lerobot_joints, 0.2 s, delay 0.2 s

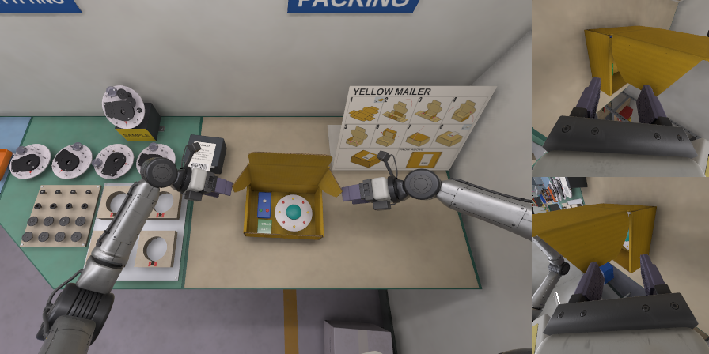R joints 19 71 -58 110 114 -32 6, 368 -286 165, 19 75 -64, -4 -64 -77, 58. L joints 26 25 -39 90 82 -78 11, 459 68 165, -19 -75 -64, -27 -58 77, 58. Torso joints 511. Base. Head -11 69. Camera 215 -11 834, 36 -7 -93, -20 -98 0
{"right_j1.pos": 18.6, "right_j2.pos": 71.2, "right_j3.pos": -57.7, "right_j4.pos": 110.2, "right_j5.pos": 113.7, "right_j6.pos": -31.8, "right_j7.pos": 6.3, "right_grip.pos": 62, "left_j1.pos": 26.3, "left_j2.pos": 24.6, "left_j3.pos": -39.4, "left_j4.pos": 89.9, "left_j5.pos": 82.4, "left_j6.pos": -77.9, "left_j7.pos": 11.3, "left_grip.pos": 62, "t1.pos": 510.5, "forward.pos": 0.0, "left.pos": 0.0, "turn_left.pos": 0.0, "pan.pos": -11.4, "tilt.pos": 68.7}

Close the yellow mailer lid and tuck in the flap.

{"right_j1.pos": 18.8, "right_j2.pos": 67.9, "right_j3.pos": -55.7, "right_j4.pos": 109.9, "right_j5.pos": 106.8, "right_j6.pos": -33.5, "right_j7.pos": -13.8, "right_grip.pos": 62, "left_j1.pos": 27.9, "left_j2.pos": 23.0, "left_j3.pos": -41.9, "left_j4.pos": 88.8, "left_j5.pos": 81.6, "left_j6.pos": -76.4, "left_j7.pos": -14.7, "left_grip.pos": 62, "t1.pos": 510.4, "forward.pos": -0.1, "left.pos": 0.1, "turn_left.pos": 0.0, "pan.pos": -11.6, "tilt.pos": 68.6}
